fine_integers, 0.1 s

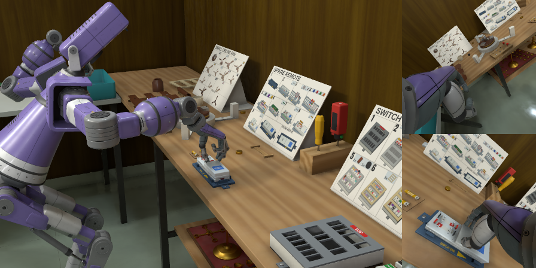R 505 -406 65, 0 -1 -100, 100 -1 0, 28, tips 15 25 125, 24 68 125, 6 68 125, -10 40 66. L 199 440 202, 0 0 -100, -100 9 0, 8, tips 18 -30 106, 18 -64 108, 6 -43 74, -10 -41 66. Base. Camera -70 -1825 696, 33 88 -34, 93 -36 -3
50507,-40627,6470,22270,22136,-103,2778,1500,2484,12452,2377,6754,12542,599,6770,12527,-970,4048,6555,19925,43976,20225,21226,-23139,79,800,1794,-3044,10596,1756,-6377,10816,632,-4310,7429,-1001,-4054,6577,0,0,0

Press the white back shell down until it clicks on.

50507,-40630,6473,22269,22134,-103,1074,1600,4084,12052,2277,5954,12342,599,5970,12227,-970,4048,6355,19935,43966,20225,21227,-23140,81,810,1786,-3021,10604,1742,-6360,10812,628,-4323,7453,-1000,-4047,6532,10,7,1
